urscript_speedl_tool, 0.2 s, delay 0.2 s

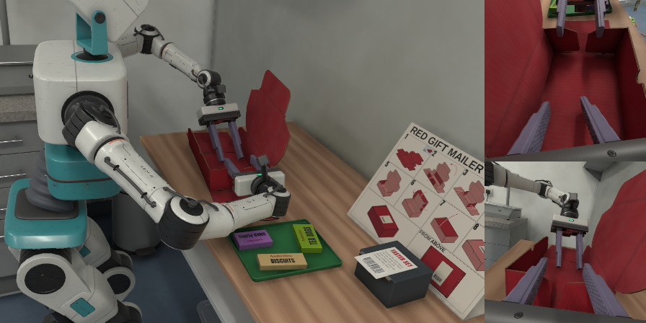R 62 664 1297, -32 10 94, 94 -5 33, 65. L 36 721 1437, 35 73 -59, -86 0 -51, 55. Base. Camera 748, 5 45 89, 100 -10 0

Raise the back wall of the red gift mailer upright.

speedl(in_tool([-0.004, 0.000, -0.002, 0.00, 0.00, 0.00]), a=5) # right
rq_move(145) # right
speedl(in_tool([-0.072, -0.082, -0.213, -0.16, 0.02, 0.19]), a=5) # left
rq_move(239) # left
set_base([0.000, 0.000, 0.00])
